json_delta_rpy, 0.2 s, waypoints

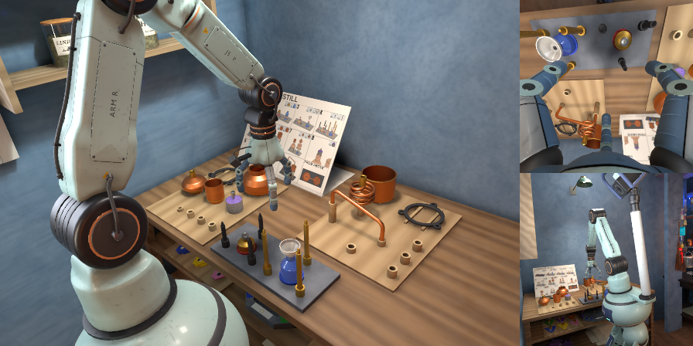R -6 -402 972, -1 2 -100, 83 -56 -2, 121, tips 0 -69 146, 59 34 147, -59 34 146. Base. Camera -579 149 1472, 64 -59 -49, -71 -70 -8

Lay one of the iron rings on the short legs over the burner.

{"arm": {"position": {"x": 91.7, "y": -41.4, "z": -14.2}, "rotation": {"roll": -0.2, "pitch": -0.5, "yaw": 16.3}, "thumb": {"thumb_x": 0.0, "thumb_y": -0.1, "thumb_z": -0.3}, "index": {"index_x": 0.2, "index_y": 0.0, "index_z": -0.4}, "middle": {"middle_x": -0.3, "middle_y": 0.2, "middle_z": -0.1}}, "base": {"forward": 0.1, "left": -0.1, "turn_left": 0.0}}
